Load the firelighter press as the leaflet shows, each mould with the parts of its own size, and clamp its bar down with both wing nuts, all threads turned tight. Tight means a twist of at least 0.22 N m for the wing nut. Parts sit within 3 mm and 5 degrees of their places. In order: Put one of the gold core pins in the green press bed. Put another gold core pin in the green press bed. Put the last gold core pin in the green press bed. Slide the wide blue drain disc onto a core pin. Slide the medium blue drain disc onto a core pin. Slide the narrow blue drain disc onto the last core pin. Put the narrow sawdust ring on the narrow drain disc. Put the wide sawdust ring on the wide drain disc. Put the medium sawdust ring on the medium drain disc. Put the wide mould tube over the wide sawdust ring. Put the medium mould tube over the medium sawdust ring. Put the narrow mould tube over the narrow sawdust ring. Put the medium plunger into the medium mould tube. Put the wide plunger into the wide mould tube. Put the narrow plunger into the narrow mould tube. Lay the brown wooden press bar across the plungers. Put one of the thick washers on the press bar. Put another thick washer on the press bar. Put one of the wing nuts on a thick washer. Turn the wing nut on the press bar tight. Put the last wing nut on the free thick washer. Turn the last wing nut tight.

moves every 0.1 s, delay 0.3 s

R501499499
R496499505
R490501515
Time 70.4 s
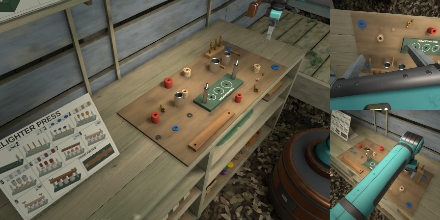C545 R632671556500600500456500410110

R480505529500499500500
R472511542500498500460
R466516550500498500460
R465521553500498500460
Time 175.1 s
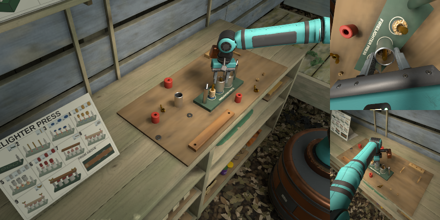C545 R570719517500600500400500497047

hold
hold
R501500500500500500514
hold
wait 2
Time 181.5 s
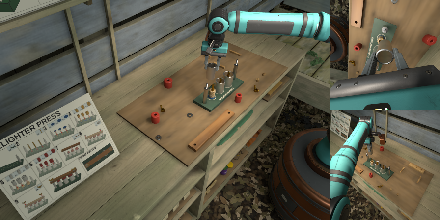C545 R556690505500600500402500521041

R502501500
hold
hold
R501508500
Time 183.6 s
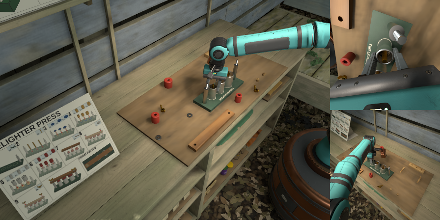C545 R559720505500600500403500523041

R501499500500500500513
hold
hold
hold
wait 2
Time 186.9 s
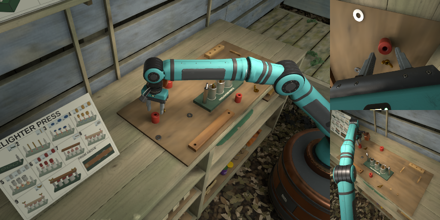C545 R487722467500600500406500535051

R501512499
R501516499
R502516500
R502515500
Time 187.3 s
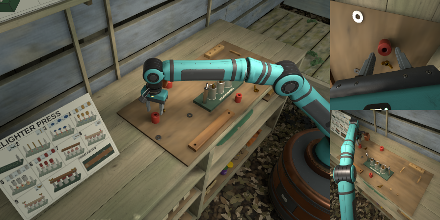C545 R487723467500600500406500535051

R502512500
R501508500
hold
hold
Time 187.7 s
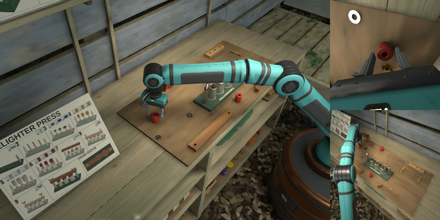C545 R487730467500600500406500535051

R501498501500500500477
hold
hold
hold
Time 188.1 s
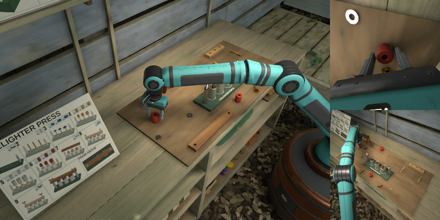C545 R487731467500600500406500535051

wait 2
R503487501
R506475503
R517462510500501500500
R530456518500502500500
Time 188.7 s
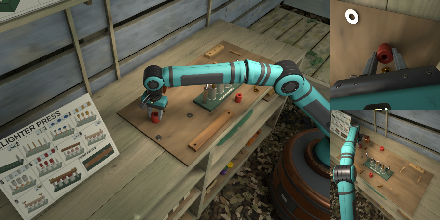C545 R487731467500600500406500535038

R542457525
R548460530500502500500
R551465532500502500500
R553469533500503500500
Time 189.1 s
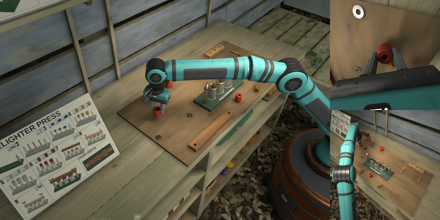C545 R493719471500600500407500536038

R555472534
R556474534501503500500
R556476535501503500500
R557477535
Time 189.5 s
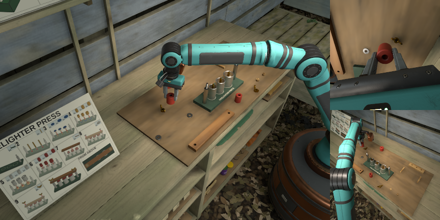C545 R512707483500600500408500539038

R557479535500503499500
R557481536
R558484536500503500500
R558486536
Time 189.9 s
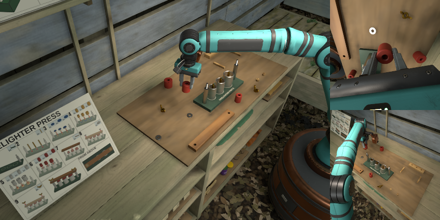C545 R531700494500600500409500542038

R559487536500503500500
R558490536
R555494534501502499500
R550497531501502499500
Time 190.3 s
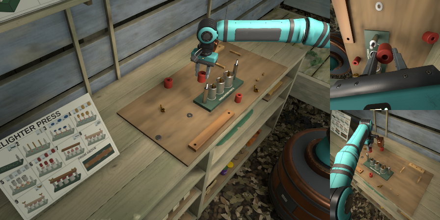C545 R548696505499600500410500544038

R539499524
R528500518
R516501509
R508500504
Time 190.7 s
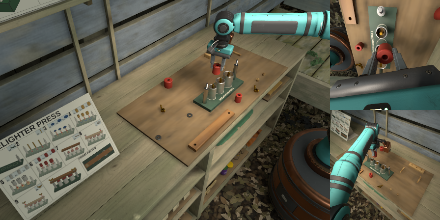C545 R566694516500600500411500546038

hold
hold
hold
R500507497
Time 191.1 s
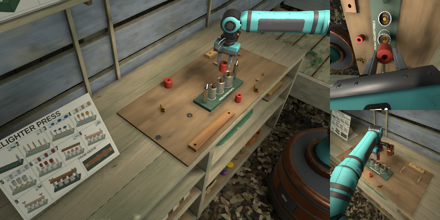C545 R571695519501600500412500547038

R499516494
R498523493
R498525495
R500521497
R501516499
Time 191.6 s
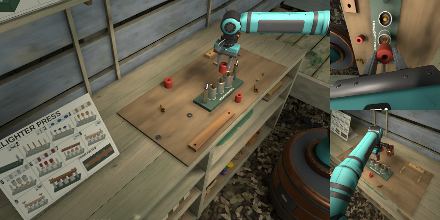C545 R571698518501600500412500547038

R501513500
R501513500
R500514500
R501515500
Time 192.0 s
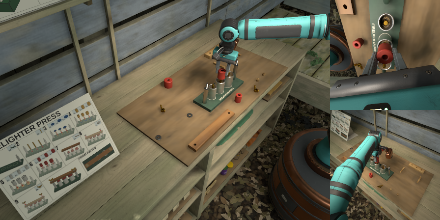C545 R570705517501600500412500547038

R501516500
R501515500
R501510500
hold
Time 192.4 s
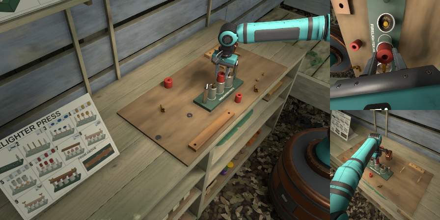C545 R570711517501600500412500547038

hold
hold
R501500500500500500514
hold
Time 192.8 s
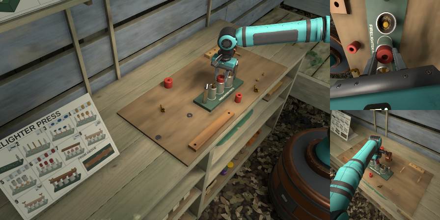C545 R570714517500600500412500547038

R501499500
hold
hold
hold
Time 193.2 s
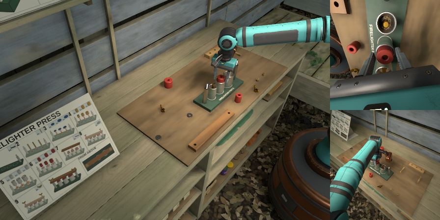C545 R570714517500600500412500547052

R501488500
R500475500
R496459501
R489453503
R471465507
R454485511500500500507
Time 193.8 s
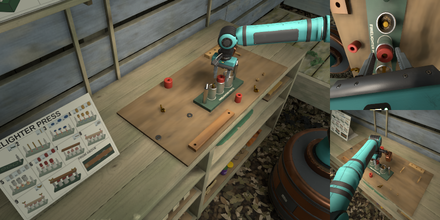C545 R570710517500600500412500547052

R441505513
R437516514
R438521514
R439523514
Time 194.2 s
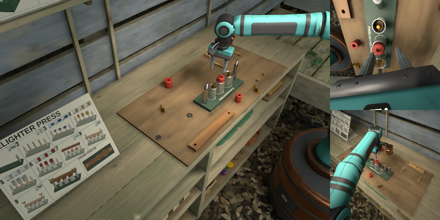C545 R559699520500600501412500547059

R440524514
R440525514
R440525514
R441525514
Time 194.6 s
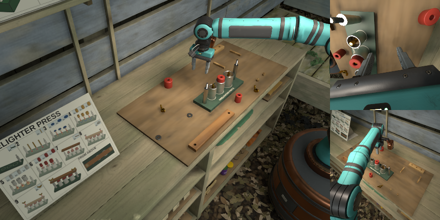C545 R538707525501600501412500547059

R444524513
R450522512
R461517509
R473511507
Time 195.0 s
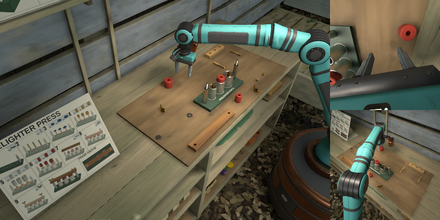C545 R515716530501600501412501547059

R486505504
R494501502
hold
hold
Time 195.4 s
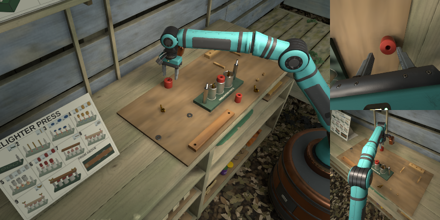C545 R504722532501600501412500547059

hold
R502505500
R502511499
R502516499
R501517499
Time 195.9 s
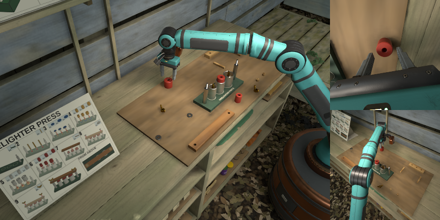C545 R503722533500600501412500547059

R501515500
R501512500
R502508501
R501503501
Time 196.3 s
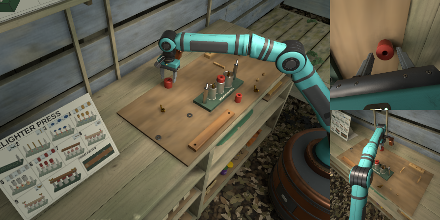C545 R503727532500600501412500547059

hold
R501498500500500500477
hold
hold
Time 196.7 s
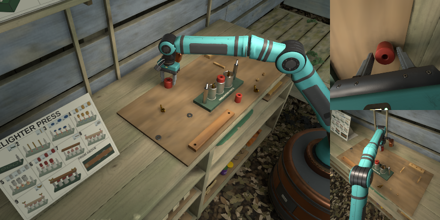C545 R504730532500600501412500547059

hold
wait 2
R504486500
R509474500
R523460501500501501500
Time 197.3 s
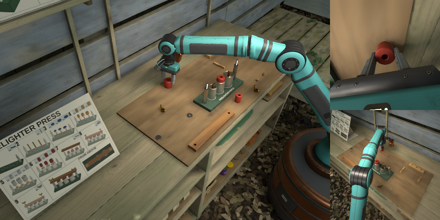C545 R503730532501600501412500547045

R539455501500502501500
R553456502499503500500
R561459501500503500500
R565465502500503499500
